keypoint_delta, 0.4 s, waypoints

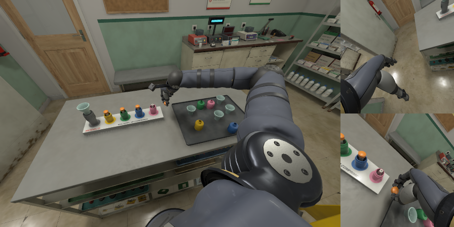R -26 444 544, 0 100 0, -35 0 93, 18, tips 14 27 125, 24 59 126, 6 61 125, -10 41 61, -21 40 55. L -578 284 -183, 0 100 0, 65 0 -76, 96, tips 15 12 123, 21 -106 124, 4 -106 125, -13 -107 122, -28 -104 102. Base. Head -41 45. Camera 579, 0 70 71, 100 0 0

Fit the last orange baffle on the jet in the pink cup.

R425506522495500514502500487t503508498i499494498m500497499r500499501l500500500 L499500500 B500500500 E501500
